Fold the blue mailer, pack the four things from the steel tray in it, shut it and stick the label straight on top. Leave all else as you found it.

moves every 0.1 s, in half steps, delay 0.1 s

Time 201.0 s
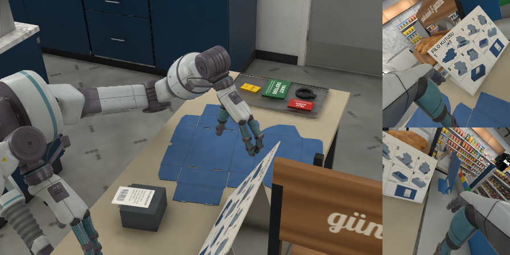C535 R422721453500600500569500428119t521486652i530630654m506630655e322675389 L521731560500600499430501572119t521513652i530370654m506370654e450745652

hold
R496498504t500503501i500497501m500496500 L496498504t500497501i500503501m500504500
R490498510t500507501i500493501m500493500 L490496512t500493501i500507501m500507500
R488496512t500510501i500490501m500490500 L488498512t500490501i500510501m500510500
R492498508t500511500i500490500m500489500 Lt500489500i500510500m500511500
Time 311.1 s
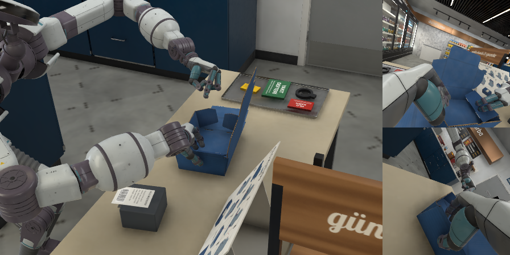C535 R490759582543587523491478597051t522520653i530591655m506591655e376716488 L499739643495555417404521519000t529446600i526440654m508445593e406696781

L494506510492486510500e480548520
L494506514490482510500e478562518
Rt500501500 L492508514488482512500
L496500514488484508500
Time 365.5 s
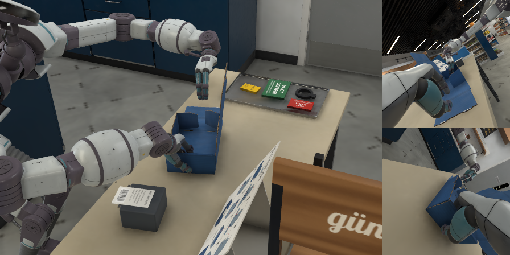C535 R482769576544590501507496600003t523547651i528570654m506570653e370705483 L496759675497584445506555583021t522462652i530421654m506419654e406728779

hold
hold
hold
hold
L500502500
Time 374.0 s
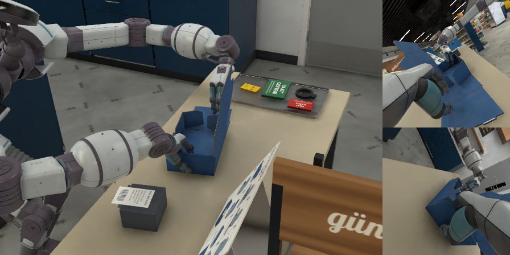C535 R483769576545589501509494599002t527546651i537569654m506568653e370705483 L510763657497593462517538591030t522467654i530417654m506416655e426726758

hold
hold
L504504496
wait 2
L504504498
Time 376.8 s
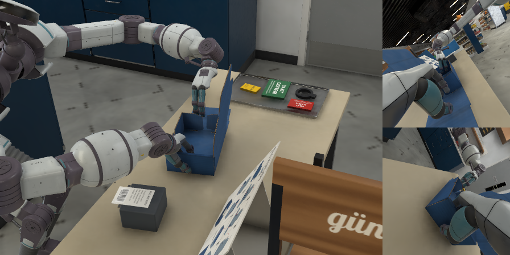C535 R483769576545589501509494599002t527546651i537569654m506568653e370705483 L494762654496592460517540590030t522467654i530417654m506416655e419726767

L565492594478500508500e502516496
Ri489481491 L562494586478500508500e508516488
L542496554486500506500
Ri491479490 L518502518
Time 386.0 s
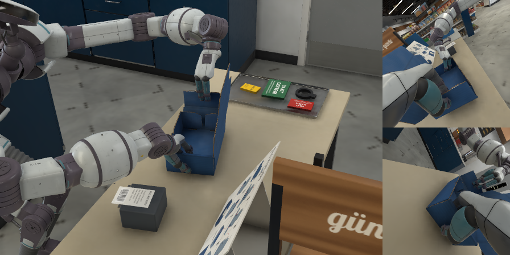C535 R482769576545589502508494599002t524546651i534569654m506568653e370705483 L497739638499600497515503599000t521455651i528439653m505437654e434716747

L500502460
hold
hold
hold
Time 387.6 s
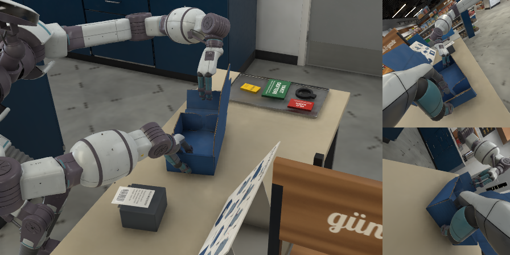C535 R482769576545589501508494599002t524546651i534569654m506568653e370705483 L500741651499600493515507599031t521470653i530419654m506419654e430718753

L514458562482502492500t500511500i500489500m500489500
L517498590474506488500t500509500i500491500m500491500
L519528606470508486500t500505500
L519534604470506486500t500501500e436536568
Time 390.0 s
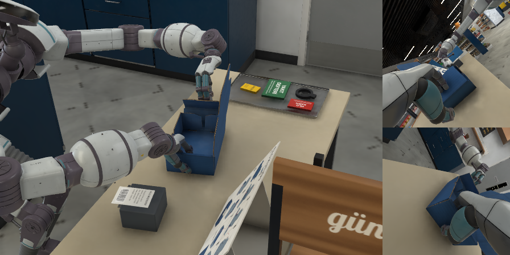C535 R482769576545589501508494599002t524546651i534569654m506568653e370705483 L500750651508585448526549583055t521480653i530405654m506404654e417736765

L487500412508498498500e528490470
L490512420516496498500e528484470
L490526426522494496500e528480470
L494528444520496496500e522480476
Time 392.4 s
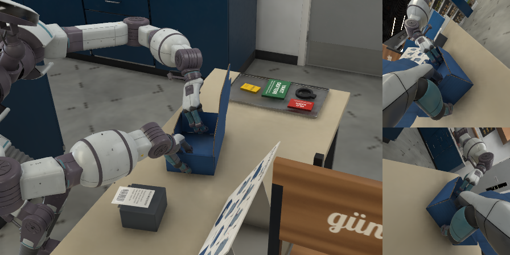C535 R482769576545589501508494599002t524546651i534569654m506568653e370705483 L495766632541590487520505598032t522467653i530414654m506416654e425726759

Lt500495499i500506499m500503500
L504504500t500495499
R502506500 Lt500494499i500506499
Lt500493499i500507499m500503499
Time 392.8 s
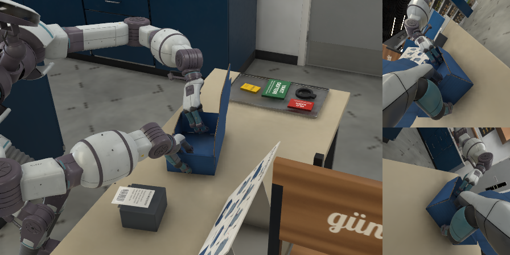C535 R482769576545589501509494599003t524546651i534569654m506569654e369705482 L496766632540591487520505598028t522465652i530416654m506418654e425726759

Lt501492499i500508499
Lt501491498i500508499m500504499
Lt501490498i500509498m500504499
Lt501488497i500510498m500505499
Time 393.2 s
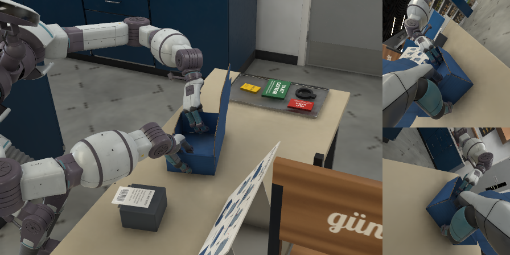C535 R482769576545589501509494599003t524546651i534569654m506569654e369705482 L496766632540591487520505598025t522464652i530417654m506420654e425726759

Lt501487497i500510498
Lt501486497i500511498m500505499
Lt501485496i500511497
Lt502484496i500512497m500506499
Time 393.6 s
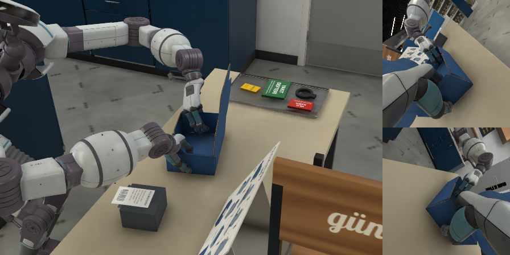C535 R482769576545589501509494599003t524546651i534569654m506569654e369705482 L496766632540591487520505598022t522463652i530419655m506421654e425726759

Lt502483495i499513496m500506498
R502510500 Lt502482495i499513496m500506498
R504528498498496502500 Lt502481494i499513496m500506497
R504542498496494502500 Lt502480494i500513496
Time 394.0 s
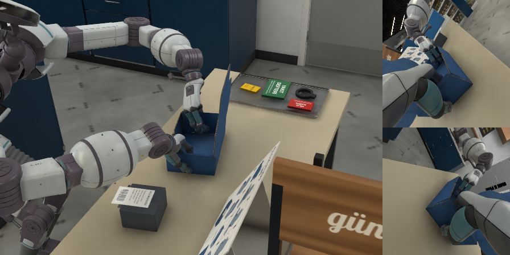C535 R482769576545589501509494599003t524546651i534569654m506569654e369705482 L496766632540591487520505598020t521462652i530420654m506423654e425726759

R504544498 Lt503479494i500514496m501507497
Lt503480494
R504544496498498504500 Lt503482495i500512496m500506498
Lt502484496i500510497m500504499
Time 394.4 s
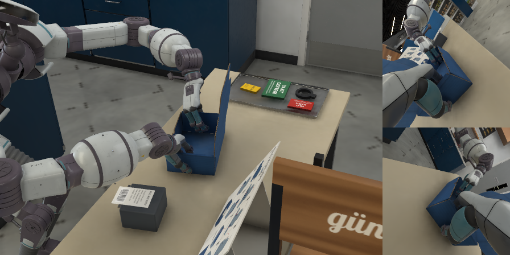C535 R482769576545589502507494600003t524546651i534569654m506568653e370706483 L496766632540591487520505598018t521461652i530422654m506424654e425726759

Lt502486496i500509497
R504544498 Lt502489497i499507498m500503499
R504542498 L502504498500500500500t503477492i499514495m500507497
R504540498 L498508504498500498500t504474490i499517494m500508496
R504538498 L498508506t504472490i500518494m501510496
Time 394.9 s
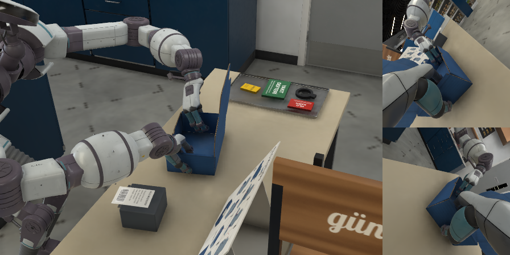C535 R482769576544590502507494600002t524546651i534569654m506568653e370707483 L495766633541590487520504598017t521461652i529422654m506424654e425726760

R504534498e506502504 L500506504500500498500t505473490i500518494
R504532498e506500504 L504504500t505475491i500518493m501510496
R504530496 L504504500t505475491i499519493m500510496
R504528498 Lt505474491i499519493m500511496
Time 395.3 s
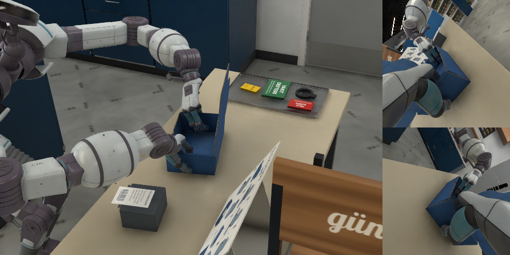C535 R482769576544590502507494600002t524546651i534569654m506568653e370706483 L495767634542590487520504598010t521456650i530425654m506426654e423726761

L504504500t506474490i499520492m500512495
Lt506480493i500517494m500510496
Lt506478492i500518493
Lt506475490i500520492m501512494
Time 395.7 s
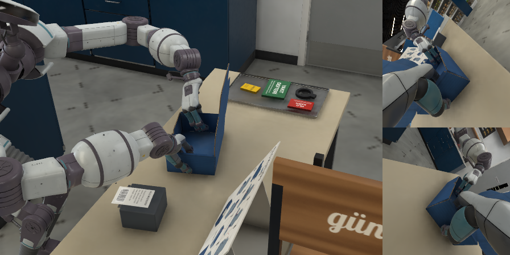C535 R482769576544590502507495600003t524546651i534569654m506568653e370706483 L495767634542590487520504598008t520454651i529425654m506426654e423726762

Lt507471488i500522491m501513494
Lt507470488i500523491m501514494
hold
hold
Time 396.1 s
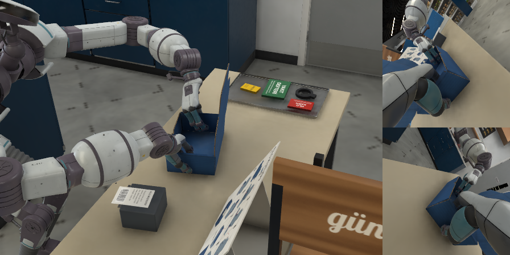C535 R482769576544590502507495600003t524546651i534569654m506568653e370706483 L495767634542590487520504598006t520453651i529426654m506427654e423726762

hold
Rt501523491i496483493m500493496 L504506496
R504526498t500507498i498495498m500498499 L504508496
Rt500499500i501500500m500501500 L504512496
R506524498i501501500 L504514496
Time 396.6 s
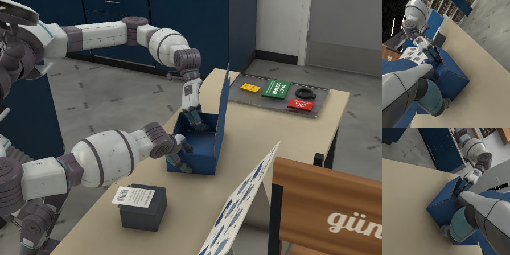C535 R482769576544590502507495600004t523545651i533570654m506569654e370706483 L495767634542590487520504598006t520453651i529427654m506427654e423726762

Rm500501500 L504516496
R504522496t500501500i501503501m500501500 L504518496
R504520496t500499499i502506501m500504500 L504520496t509472488m500513493
R504512496498500502500t499493500i501512501m500510500 L504522496
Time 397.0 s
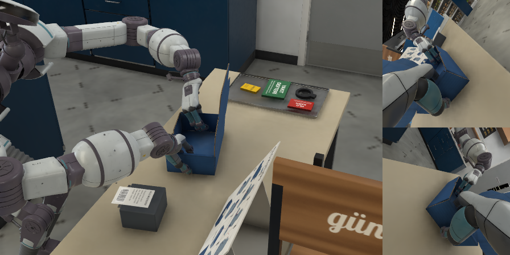C535 R482770576544590502506495600007t524542651i533569653m506570653e371706483 L495767635542590487520505598004t520452650i528428653m506428654e423727762

R504478496500504510500t498491501i500515502m500509501
R504434498502508520500t498492502i498516502m500507501e512460508 Lt506472487m501511495
R506400502502512524500t499498502i496507501e522442516 L502520496
R506394510502512526500i497499500e528440522
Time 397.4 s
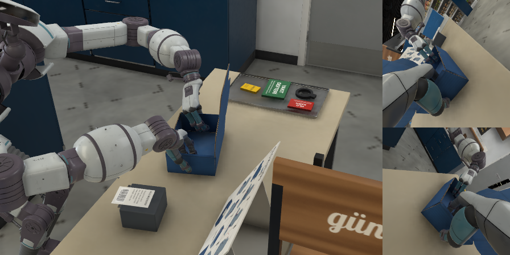C535 R482762575536593501511495599028t522534652i532585655m506580654e372703484 L495767634542590487520505598002t519452650i528429653m505429653e423727762

R514410532500508524500i498496500e542446534
R526428556498506520500e560448550
R536448580496504516500i500498500e574456564
R538458582494502514500e572458568
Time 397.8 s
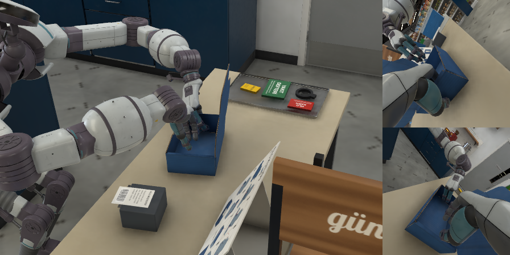C535 R485744583521598499517497599026t522535653i530581655m506581654e380692490 L495767634543590487520505598002t519451650i528429653m505428653e423727762

R526476554
R512490520
R502504498
hold
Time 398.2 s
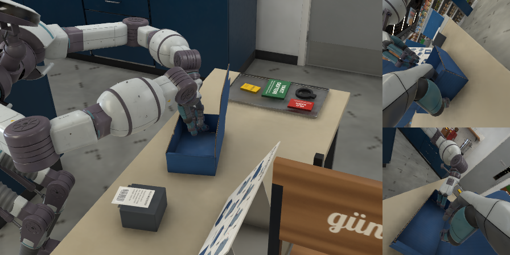C535 R489740592516599497517501598026t522535653i530581655m506581654e390686500 L495767634543589487520505598002t519451650i528428653m505428653e423727762

hold
hold
hold
R504504498
hold
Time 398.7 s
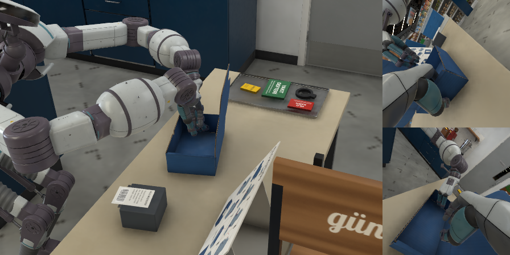C535 R488740592517599497517500598026t522535653i530581655m506581654e389686499 L495767634543589487520505598002t519451650i528428653m505428653e423727762

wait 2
Ri500501500
Rt518507500i501516502m499507502
Rt548529490i502545498m499535506
Rt561551472i505573482m499575496
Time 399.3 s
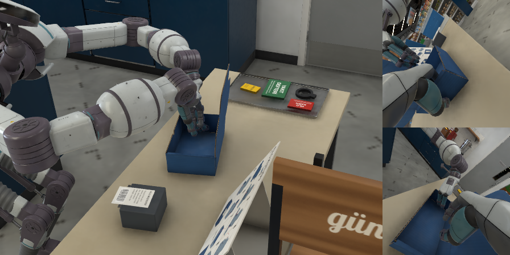C535 R489740592517599497517500598027t526536654i530585655m506582655e389686499 L495767634543589487520505598002t519451650i528428653m505428653e423727762

Rt544567453i506575466m501588477
Rt504569446i505545474m501571466
Rt488545463i503519484
Rt491516486i501506493m500507493
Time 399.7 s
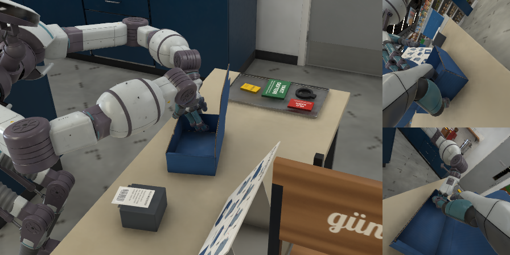C535 R489740592517599497517500598046t590606608i536668629m506676639e389686499 L495767634543589487520505598002t519451650i528428653m505428653e423727762

Rt500498503i499480513m500486511
Rt502484516i496418519m500431528
Rt490473525i493384481m501380496
Rt473464526i494409441m502385446
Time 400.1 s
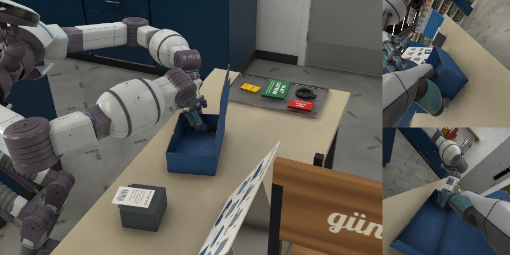C535 R489740592517599497517500598013t580620599i536642642m506664646e389686499 L495767634543589487520505598002t519451650i528428653m505428653e423727762

Rt470473518m502434430
Rt480482508m501484455
Rt491492502i500499492
Rt498495501i500501495m500500492
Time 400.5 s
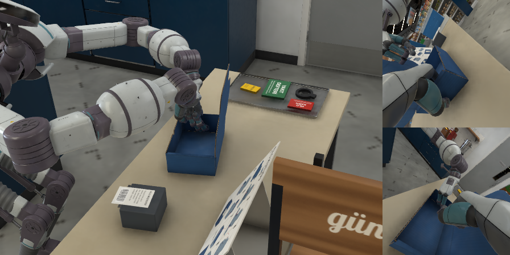C535 R489740592517599497517500598000t550585626i530552585m508549588e389686499 L495767634543589487520505598002t519451650i528428653m505428653e423727762

R506504506t498497501m500501494
R520510534i500500498
R534516564500500498500t498500499i500500499
R542520586e556500560
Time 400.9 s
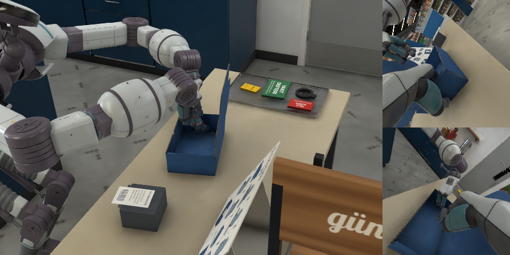C535 R490740594517599497518500598000t548579627i530552580m508550580e391687501 L495767634543589487520505598002t519451650i528429653m505428653e423727762

R545518588e556494566
R542518586498498498500e554498568
R542520584500498496500t498501500e552504568
R544524586e548508568
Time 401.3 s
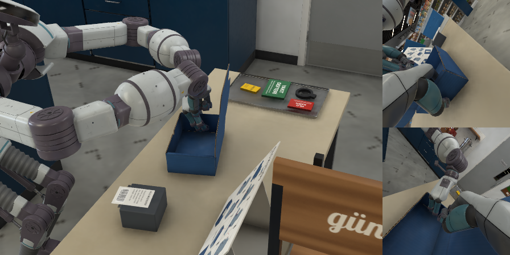C535 R498744611517598496517501599000t548579626i530553580m508550580e403687514 L495767634543589487520505598002t519451650i528428653m505428653e423727762

R544524584500500496500e544504570
R534544568
R526554548500500496500
R512550522
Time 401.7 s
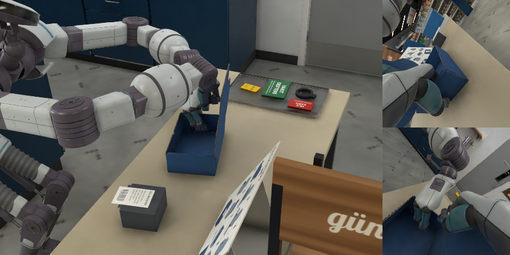C535 R506749628519598496516501599000t548579627i530553580m508550580e412688528 L495767634542590487520505598002t519451650i528428653m505428653e423726762

R508520506
hold
hold
hold
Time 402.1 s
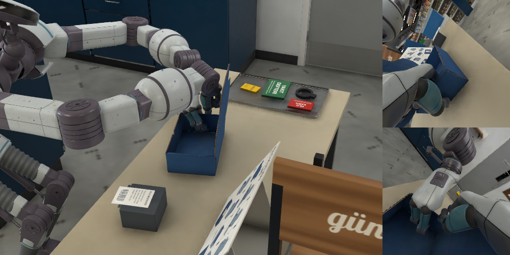C535 R508755631520598496516500599000t548579627i530553580m508550580e414692530 L495767634543589487520505598002t519451650i528428653m505428653e422727762

R502518498 Lt506478491i501516493m501509496
R502534496 Lt505484494i501512495m501507497
R502544494e500516496 Lt504488497i501510497m501505498
R502546494 Lt504491497i500508497m501504498
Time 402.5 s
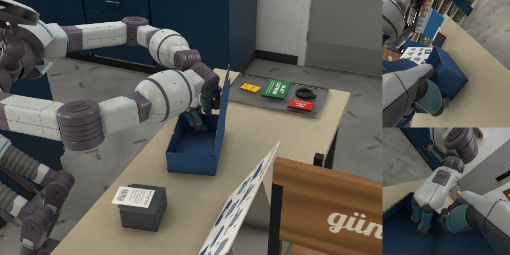C535 R507756630520598497516500599000t548580625i530553580m508550580e414693530 L495767634543589487520505598003t519452650i529428653m505428654e422727762

R502546496 Lt504492498i500506498m501504499
Lt504493498m500503499
R502540498t498498504 Lt504494499i500505498
Rt498498505 Lt503494499
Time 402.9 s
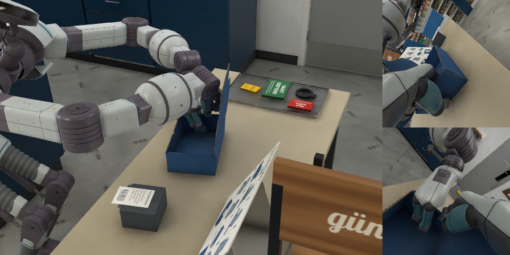C535 R507758630519598498516498599000t547582622i530553579m508550580e414695529 L495768634543589487520505598005t519453650i529428653m506428654e423727762

Ri500500501 Li500505499
Rt498497506i500500501
Ri500500501
R502546496t498496507i500499500 Lt503493498
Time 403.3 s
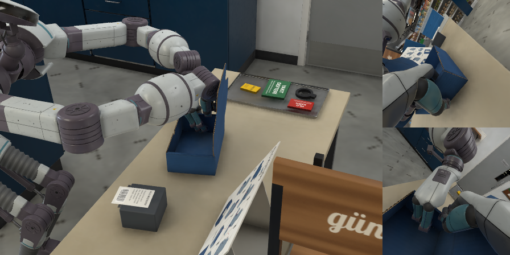C535 R507758630519598499516498599000t547582622i530554579m508550580e414695529 L495768634543589487520505598005t520454651i529428654m505428654e423727762

R502560494t497496508i500500499
R502568494t497495509
R502568494t497494510i500500499
Rt497493511i500500499
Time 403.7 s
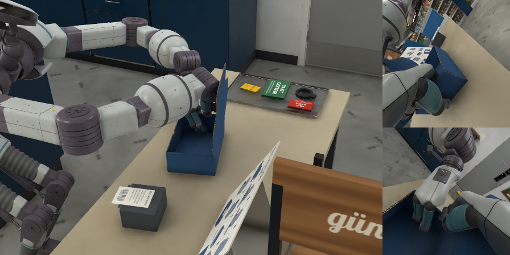C535 R507758629518598500517497599000t547583622i530555579m508550580e414696529 L495768634543589487520505598005t520454651i529428654m505428654e423727762

Rt497492512i500500498
Rt497491513i499500498
Rt497490514i499500498
Rt497489515i499500497
R504562498t497487516 Lt502494499i500503499m500502500
R504530504t496486517i499500497e502484506 Lt501498500i500501500m500501500
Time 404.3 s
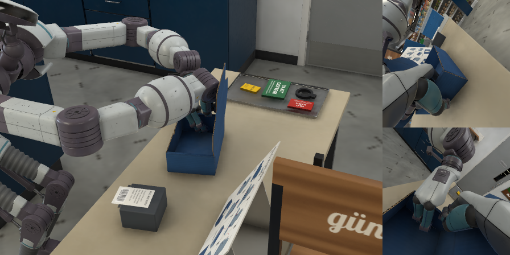C535 R507758629518598501517496599000t547584622i530558579m508550580e413697529 L495768634543589487520505598005t520454651i529428654m505428654e423727762

R504492508t496485517e502462510 Lt500501500i500499500m500499500
R502456496t496485515e494454498
R496428474494500496500t497486512i499497499e482452480 Li500498500m500499499
R476430442t500496502i500497501e468458454 Lt500501500m500499500
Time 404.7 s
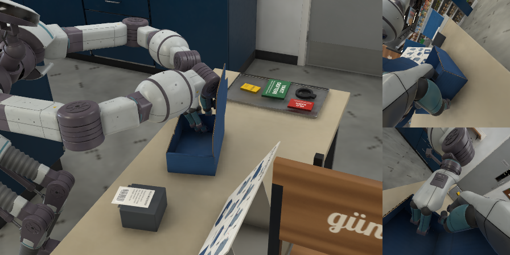C535 R507754630518598498516499599000t544573637i529558576m508550580e413692529 L495768634542590487520505598007t519455652i529428653m505427654e423728762

R462450418498502502500t504506494i501497502e454468434 L502510500t500503500i500496501m500497500
R455472404500502506500t504509490e448486424 Lt501508500i500492501m500493500
R453478400502502508500t503508491i501498501e448494426 L502508500t501507501i501490501m500494500
R453478400502502510500t501504495i501500500e444496428 Li501489502
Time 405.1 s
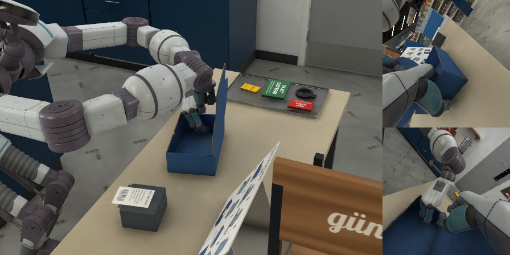C535 R500743616518598497517500598000t546573635i529554577m508550580e405686518 L495768634542590487520505598013t520458651i529427653m505424654e423727762

R453474400500502508500t500502498e442492432 L500506500t501503502i502489503
R451476402500504508500t500502498i500500501e442498436 L500506500t501502501i502490502
R447480404500506508500t500503498i500498501e436502434 L500500500500500502500
R441482408502510508500e426496432 L502468498502500510500e502498498
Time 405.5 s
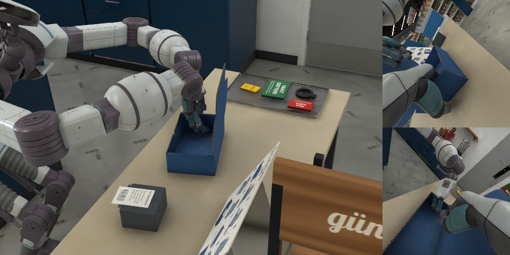C535 R490738596513599497519500598000t547576631i530554577m508550580e393685503 L495768634542590487520505598024t521464653i530419654m505420654e423727762

R433488412502516506500t499503498i500499500e416492432 L504430498504498520500i500497501e524466478
R426490416500520506500e408492433 L504404498506498526500i499504500e534448468
R422488418500524504500i500499501e404494435 L504400502506496526500i499506499e530444472
R418492424500526504500e396498437 L496414524506492524500
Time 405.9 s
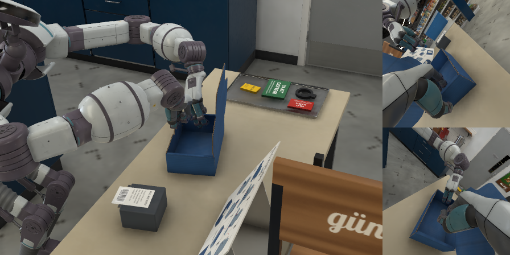C535 R477735578510599497529500596000t547577630i530553577m508550580e376684489 L496757634532594489519505598027t521465653i531414655m505420654e426722758

R416494432502530504500e394500443 L488428548506486524500
R416494446502534504500e394502449 L480440570506482522500i500501500
R416494458502536504500e398502457 L478448576508482520500
R416494466502538504500e404504465 L476454580508482518500
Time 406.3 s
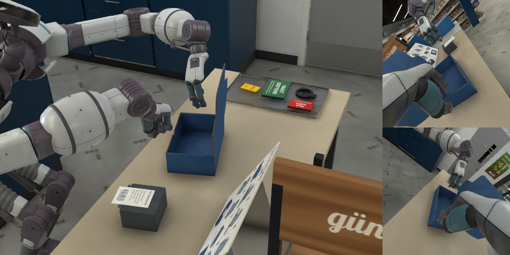C535 R461733564507600496549500587000t547577630i530553578m508550580e354684477 L493742642517598494510504599025t521465653i530419654m505420654e426714760

R416498468504538504500e404512469 L478460574508484516500
R418498468504538504500e406526471 L486474550504488512500
R418496468504538504500e408532475 L494490520
R420496466502540504500
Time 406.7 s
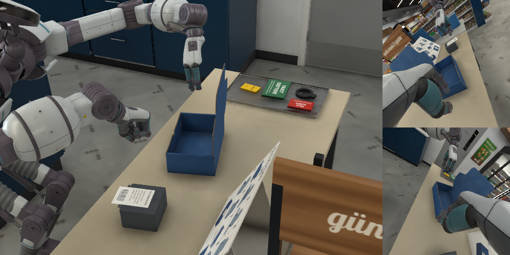C535 R443732558505600497570499571000t547577630i530553578m508550580e334687470 L488733656508600499499501600025t521465653i530419654m505420654e421709767

R418498466502540504500
R418496468502538504500e412538487
R416496468502538504500
R416498468502538504500
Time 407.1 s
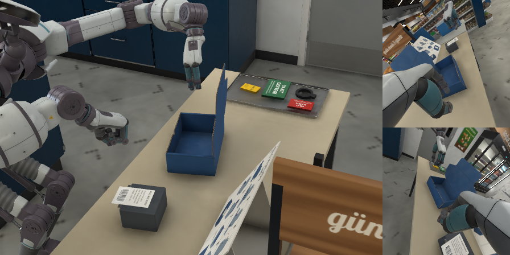C535 R427731551502600498587499549000t547577630i530553578m508550580e315693467 L488733657506600500499500600025t521465653i530419654m505420654e421709767

R424496470502536504500
R450498480502522504500
hold
hold
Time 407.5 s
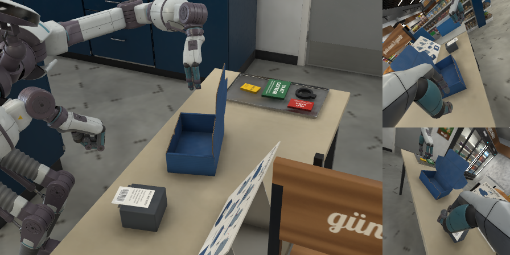C535 R412730545501600500596499527000t547577630i530553578m508550580e299700466 L488733657506600500499500600025t521465653i530419654m505420654e421709767

hold
hold
hold
R498498500 L496496500
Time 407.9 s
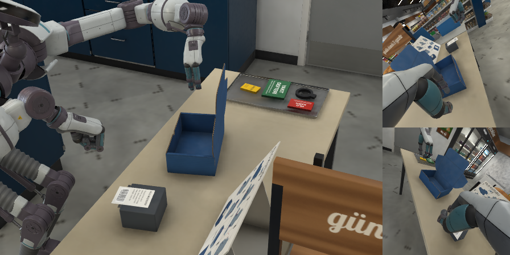C535 R412731545500600500596500528000t547577630i530553578m508550580e300700466 L488734657506600500499500600025t521465653i530419654m505420654e421709767

R498498500 L496494500
R498498500
L498498500
hold
